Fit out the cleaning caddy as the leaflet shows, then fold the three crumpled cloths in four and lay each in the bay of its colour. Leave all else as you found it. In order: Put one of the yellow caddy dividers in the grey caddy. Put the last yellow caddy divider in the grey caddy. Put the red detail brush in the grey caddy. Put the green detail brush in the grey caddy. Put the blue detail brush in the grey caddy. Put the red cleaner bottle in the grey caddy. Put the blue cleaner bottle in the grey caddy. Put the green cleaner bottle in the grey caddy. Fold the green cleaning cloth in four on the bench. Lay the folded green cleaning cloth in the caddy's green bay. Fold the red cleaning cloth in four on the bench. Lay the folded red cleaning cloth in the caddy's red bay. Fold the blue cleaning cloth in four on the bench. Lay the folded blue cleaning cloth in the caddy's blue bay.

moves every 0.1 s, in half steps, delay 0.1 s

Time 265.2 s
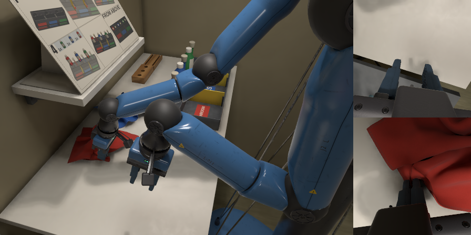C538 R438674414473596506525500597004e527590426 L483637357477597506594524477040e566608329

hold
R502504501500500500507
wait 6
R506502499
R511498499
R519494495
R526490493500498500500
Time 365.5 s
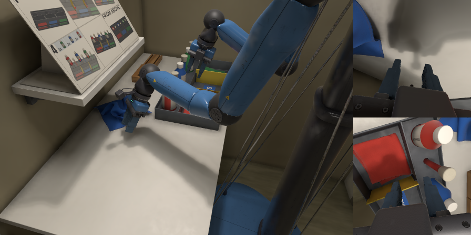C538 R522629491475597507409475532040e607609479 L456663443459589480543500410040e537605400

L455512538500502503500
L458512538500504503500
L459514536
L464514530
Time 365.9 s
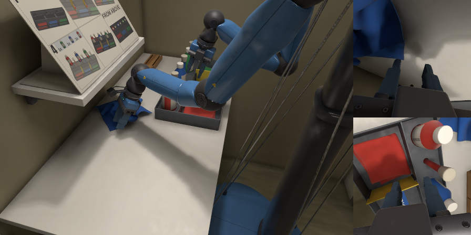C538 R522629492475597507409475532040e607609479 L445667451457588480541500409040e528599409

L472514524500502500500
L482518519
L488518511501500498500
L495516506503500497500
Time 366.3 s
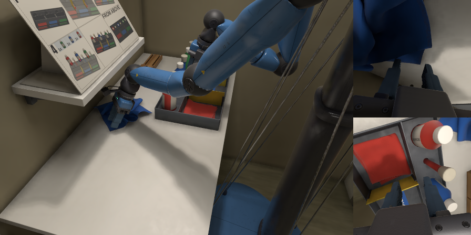C538 R522629492475597507409475532040e607609479 L439670457457588480540500409040e519592417

L497514503
L497510503501500498500
L499508502
hold
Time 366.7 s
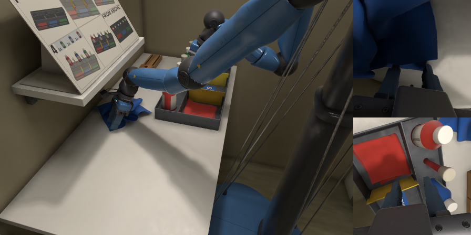C538 R522629491475597507409475532040e607609479 L438674458458589481540500409039e516589419

hold
L500504500
hold
hold
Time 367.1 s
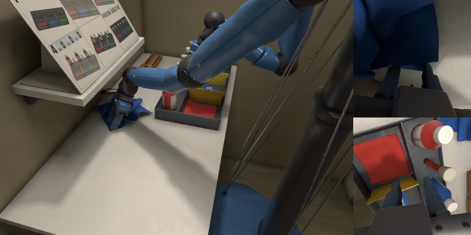C538 R522629491475597507409474532040e607609479 L438674458458589482541500409039e515588420

L501504498500500500497
hold
hold
hold
L501504498501500498497
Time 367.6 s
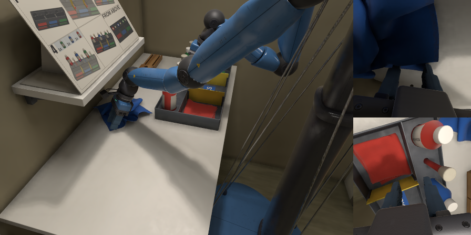C538 R522629491475597507409475532040e607609479 L438674458458589482541500409037e516588419

hold
L501504498498500499500
L501504498498500499497
hold
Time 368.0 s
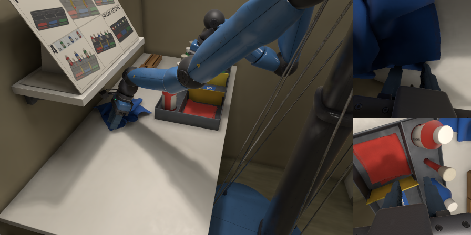C538 R522629491475597507409475532040e607609479 L438674458458589482540500409034e515588420

L501504498500500500497
hold
hold
hold
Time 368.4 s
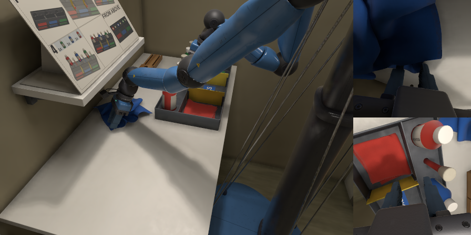C538 R522629491475597507409475532040e607609479 L438674459458589482540500409028e515588420

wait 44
L501504498500500500497
hold
hold
L501504498498500499497
L501504498498500499497
L501504498500500500497
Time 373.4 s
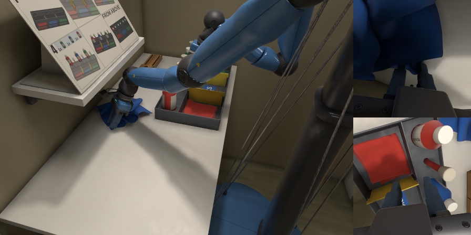C538 R522629491475597507409475532040e607609479 L438674459458589482541500409023e515588420

hold
hold
L501504496498500499497
hold
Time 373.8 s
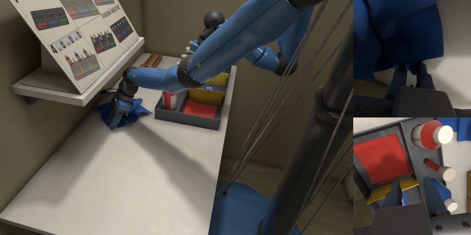C538 R522629491475597507409475532040e607609479 L438674459458589482541500409018e516588420

L501504498500500500497
hold
hold
L501504498500500497497
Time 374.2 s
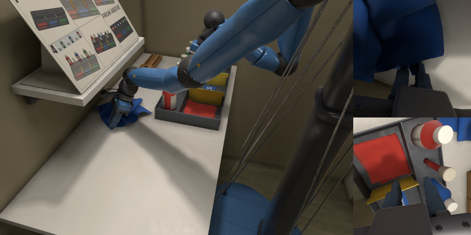C538 R522629491475597507409475532040e607609479 L438674458458589482541501409015e516588419

hold
L500504497500500500497
hold
L501504498500500500497
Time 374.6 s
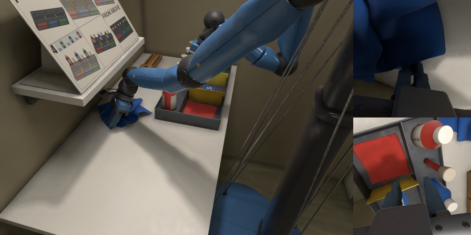C538 R522629491475597507409475532040e607609479 L438674458458589482541501409010e515588420

hold
L501504498498500499497
hold
L501504498500500500504
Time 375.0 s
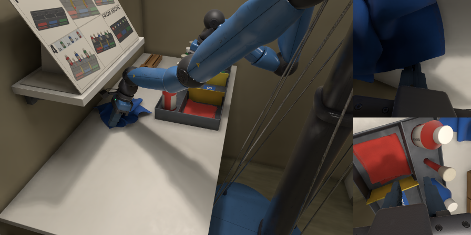C538 R522629491475597507409475532040e607609479 L438674459458589482541500409003e515588420

hold
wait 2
L500500500500500500497
hold
L500502500
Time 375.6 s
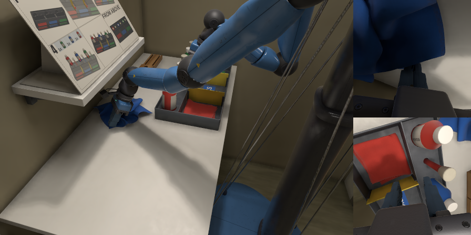C538 R522629491475597507409475532040e607609479 L438674459458589482541501409004e516588420

L500504500500500500506
L500502500500500500506
hold
hold
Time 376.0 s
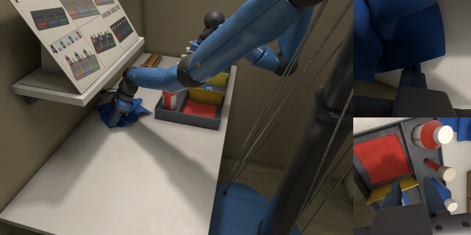C538 R522629491475597507409474532040e607609479 L438674459458589482541501409003e515588420

hold
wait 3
L500502497
L501500496
L502496491
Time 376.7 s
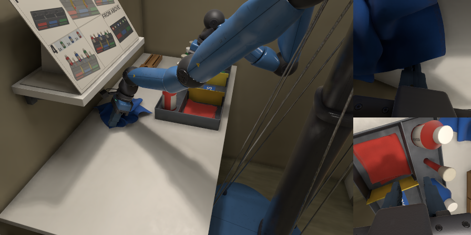C538 R522629491475597507409475532040e607609479 L438674459458589482541501409003e515588420

L505492488498498499500
L504490483498496499500
L505488478500494500500
L507492472500494500500
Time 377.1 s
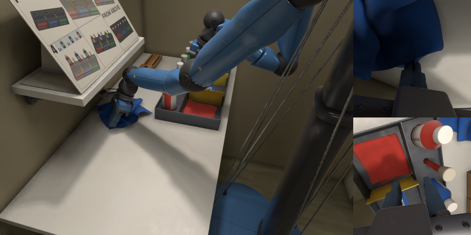C538 R522629492475597507409475532040e607609479 L438672456459589481542500409003e517591417

L508496468500492500500
L508496468500492500500
L506496471500492500500
L505500478500494500500
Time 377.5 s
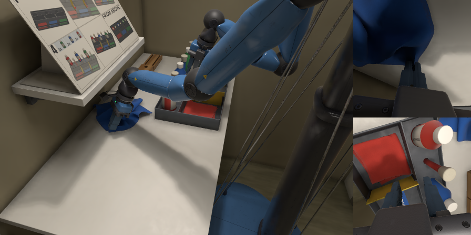C538 R522629491475597507409475532040e607609479 L440671450460589479547500412003e521595412

L503500487500496500500
hold
hold
hold
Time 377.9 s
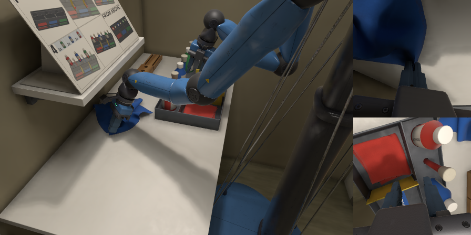C538 R522629492475597507409475532040e607609479 L441671446461589478550500413003e523597410

B500503501
B499511506
B497523512
B495534517
B494543521
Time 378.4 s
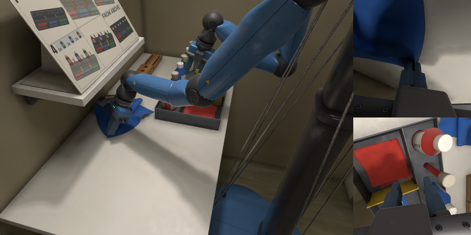C538 R519630487475597506408475531040e604609474 L439671440461589476551499414003e521596404

B494548524
B494549524
B494546523
L502498504 B494541521
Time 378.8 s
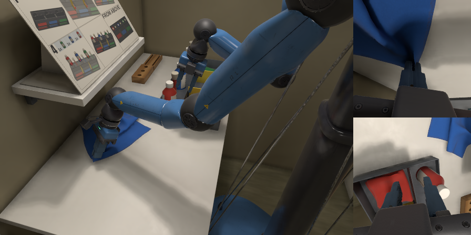C538 R510629459475597505406475524040e596609455 L433671408463589475557500418003e518596379

B495533517
B497522511
B499510505
hold
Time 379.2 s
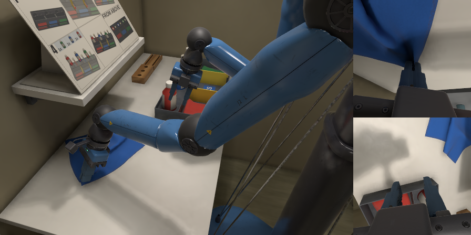C538 R505629440475597504405475519040e591609440 L431671384464589473561500421003e517597360

hold
hold
hold
hold
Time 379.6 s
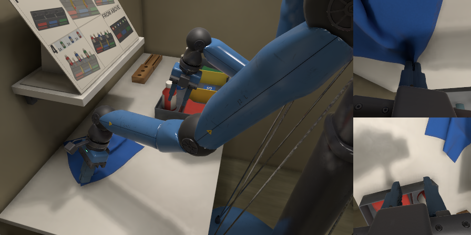C538 R504630441475597503405475519040e591609440 L431671385464589472561500421003e517597360

R498502493 L506500492501498498500
R495508496500500497500 L515500494501494498500
R493516499499500494500 L528498492503490497500
R488522498499502494500 L537500487504486495500
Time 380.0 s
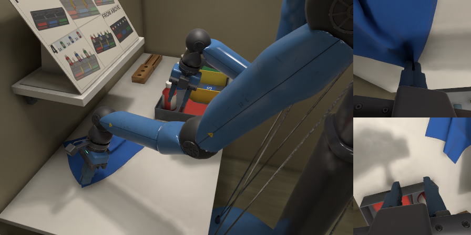C538 R504630440476597503405475519040e590609440 L432671383465590472563500422003e518597359

R487526494501502493500 L548500480505480494500
R485528490501500493500 L553500477507478495500
R483530489500500490500 L554500475508478494500
R482530490500500490500 L556500476506478492500
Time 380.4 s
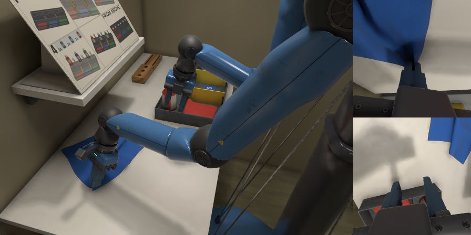C538 R501636439481598503404481520040e586609440 L442671380472592472573501431003e525601355

R484526494501500493500 L555500478508478494500
R485522496499500494500 L556502479508478494500
R488520495499498494500 L556502479509476495500
R489516494498496496500 L556500479509476495500
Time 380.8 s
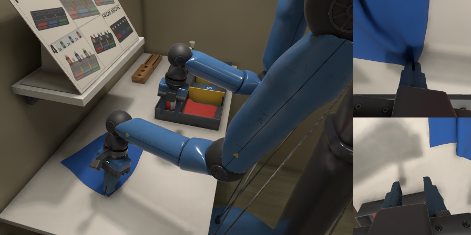C538 R497642437487599504403487520040e581609440 L454671375481595474583501444003e533605349

R489514494498496496500 L556502479511476493500
R489514494499496494500 L555502478511476493500
R489514494499496494500 L555502478509476495500
R488512495498496496500 L555502481509478495500
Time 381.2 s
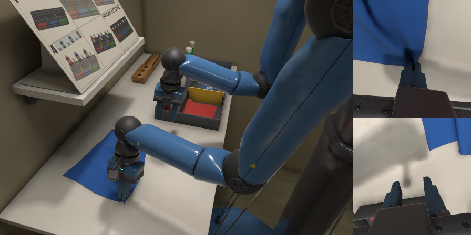C538 R495646436491600503402491517040e577609439 L467671370490597479592501461003e542608343

R490512497500496497500 L548502483509480495500
R493510496500498497500 L541500485508482496500
R495506496500498497500 L530500489505486497500
R497504497 L519500493504492498500
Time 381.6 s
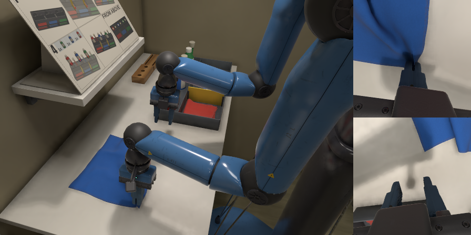C538 R493649435494600502401494515040e574609439 L477671366495599485597501475003e550609338

L507500498
L503500500
hold
hold
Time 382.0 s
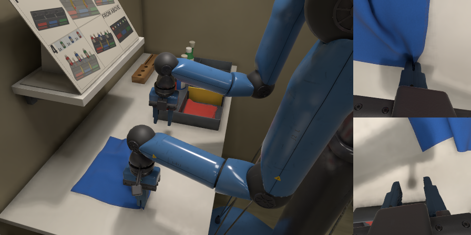C538 R492649435495600502401495514040e573609439 L480671365497599487598500479003e553609337

R497506497500498500500
R489512494498494499500
R480522486500490497500
R471530481500488497500
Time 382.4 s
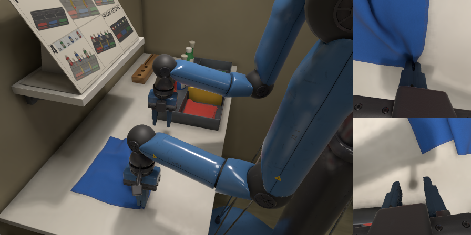C538 R491651434496600501401495511040e572609439 L480671365497599486598500479003e553609337

R465538476500484497500
R461542472498480496500
R462544471498482496500
R465544473500484497500
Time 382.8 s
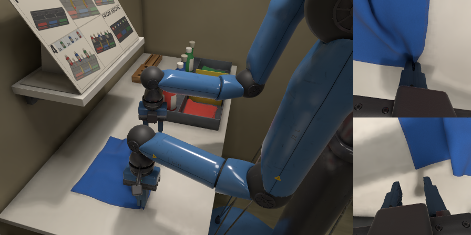C538 R483660428499600500400499498040e564607438 L480671365497599486598500479003e553609337

R469542477498488499500
R474540484498492499500
R482536490
R489532494
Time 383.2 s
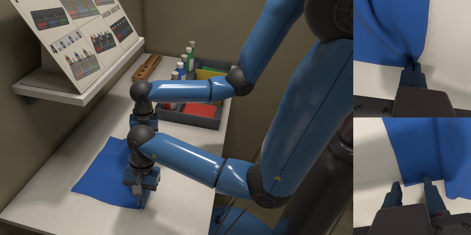C538 R476670424501600500401501490040e555605436 L480671365497599486598500479003e553609337

R495526496
R498520499
R498512499
R500506500
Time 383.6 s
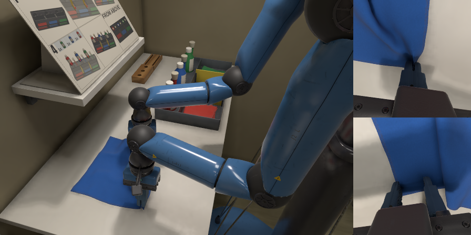C538 R475675423501600500400501490040e553604435 L480671365497599486598500479003e553609337

hold
hold
R500504500500500500497
hold
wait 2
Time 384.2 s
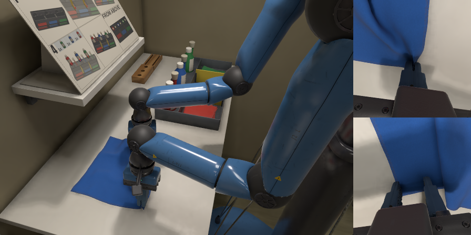C538 R475675423500600500400500490040e553604435 L480671365497599486598500479003e553609337

R503504500500500500497
R503504500500500500497
hold
R503504500501500498497 L500500500
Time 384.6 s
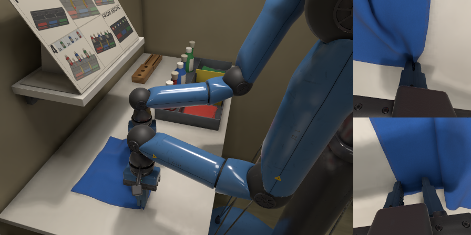C538 R475675423499600500400499490035e553604435 L480671365497599486598500479003e553609337

hold
R502504501498500499500
R502504501498500499497
hold
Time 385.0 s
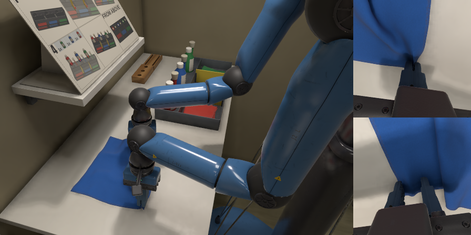C538 R475675423500600500400500490029e553604435 L480671365497599486598500479003e553609337

R503504500500500500497
hold
hold
R503504500501500498497
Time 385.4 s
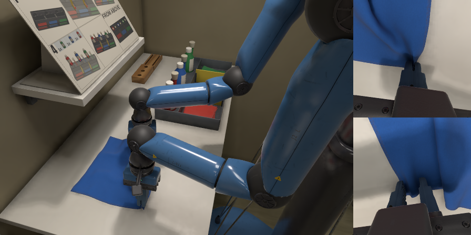C538 R475675423499600500401499490026e553604435 L480671365497599486598500479003e553609337

hold
R502504501498500499497
hold
R502504501500500500497
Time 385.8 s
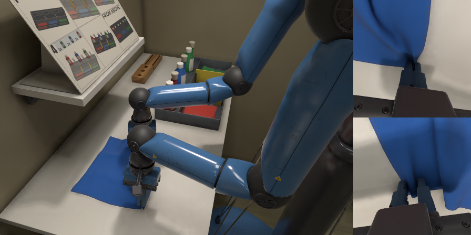C538 R475675423500600499401500490021e553604435 L480671365497599486598500479003e553609337

hold
hold
R503504500501500498497
hold
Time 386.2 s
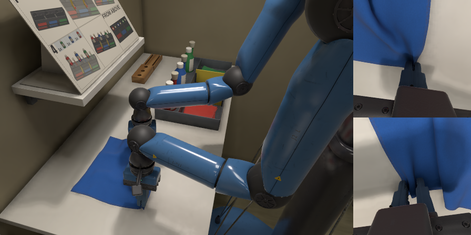C538 R475675423500600500401500490015e553604435 L480671365497599486598500479003e553609337

R503504500500500500497
hold
R502504501498500499497
hold
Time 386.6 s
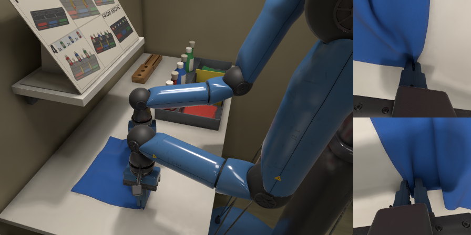C538 R475675423499600500401499490011e553604435 L480671365497599486598500479003e553609337

R502504501501500498497
hold
hold
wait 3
R504498501 L499494502500496500500
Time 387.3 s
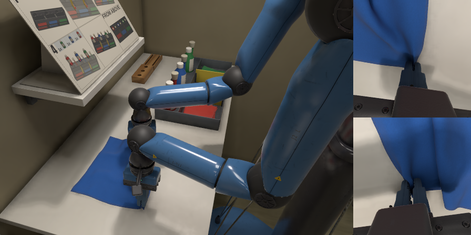C538 R475675423500600500401500490009e553604435 L480671365497599486598500479003e553609337

R505490504499502502500 L497488500499492502500
R502474504499504504500 L496480502497490503500
R503460505501506506500 L495470503499486504500
R506450505501508506500 L493462505498482506500
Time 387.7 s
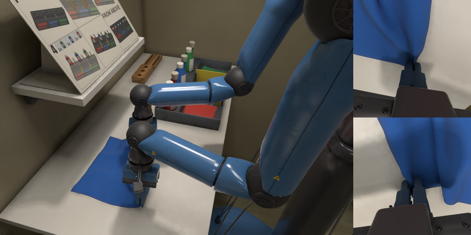C538 R475671424498600500400498492009e555605436 L479668366496599485599502485003e552609337

R505444507499510507500 L492454506496480507500
R504438511501510508500 L488448511498484509500
R503434515501510511500 L483442514500492510500
R502430520500512513500 L478436521500500513500
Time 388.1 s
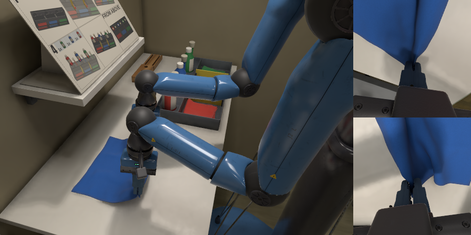C538 R476658426491600500400491499009e560606437 L477658367492598483600508497003e551609338

R499426523501512514500 L477428525500506516500
R500426526501512514500 L477424525502510517500
R500426526500512516500 L474424525502512517500
R498426524502512517500 L473426527500512516500
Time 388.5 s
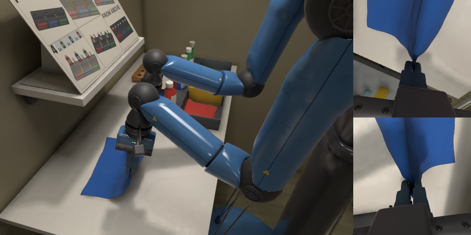C538 R476642431480598502402480508009e564607438 L472641373479597485598520492003e548609340

R495428525503512515500 L470430527500512516500
R489434522501512514500 L468434526503512515500
R483438520503510513500 L465438523503510515500
R481442520503508513500 L464442522503508513500
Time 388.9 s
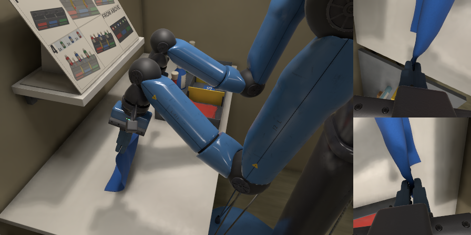C538 R475627436469595505406469517009e564607438 L465626378467594489594531484003e543608344

R479444519503508513500 L462444521501508511500
R480452515502508510500 L468452517501508511500
R484460513502506510500 L472460515502506510500
R488470511502504507500 L480470512502504507500
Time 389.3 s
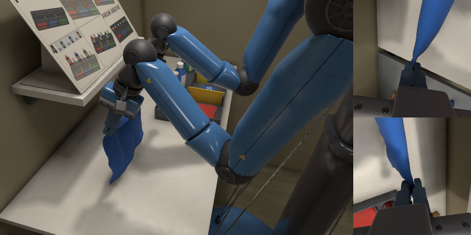C538 R471615440462592509411461521009e560606438 L457615383458591492590539479003e537606349

R492480506502502504500 L489480507501502506500
L495490503
hold
hold
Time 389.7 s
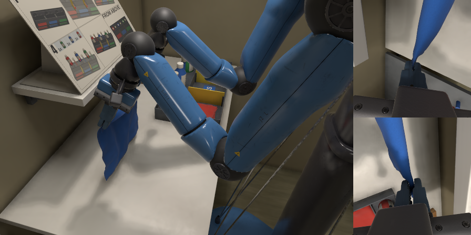C538 R469612441459591510412458522009e558606438 L455611384455589493588542478003e534605351

hold
hold
hold
R506502499 L507502498
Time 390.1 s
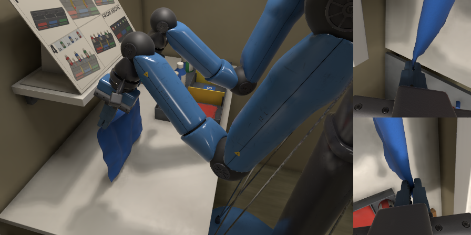C538 R469612441459591510412458522009e558606438 L455611384456589493588542478003e534605351

R513506497 L513506497
R521512494498500499500 L522512495501500498500
R530520491500500497500 L530518491500500497500
R540528489499500494500 L539528491498500496500
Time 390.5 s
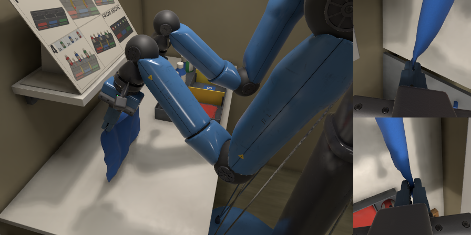C538 R472614440460591510412459522009e560606438 L458613383456590493588541478003e536606349

R546536489499500494500 L546538489499500494500
R549544488498500493500 L550544487499500492500
R551548488496500492500 L550548487498500490500
R551550488496500492500 L550550487496500492500
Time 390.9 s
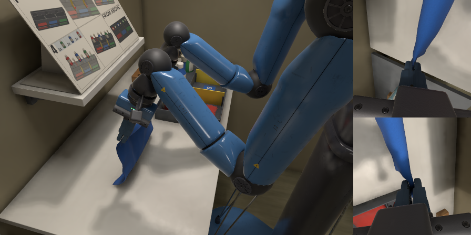C538 R483623438464593509410463523009e571608439 L468622381461592492590537478003e545608344

R550552487498500490500 L550552487498500490500
R550554487498500490500 L550552487498500490500
R549554488498500490500 L550554487498500490500
R550552490499500489500 L549554488498500490500
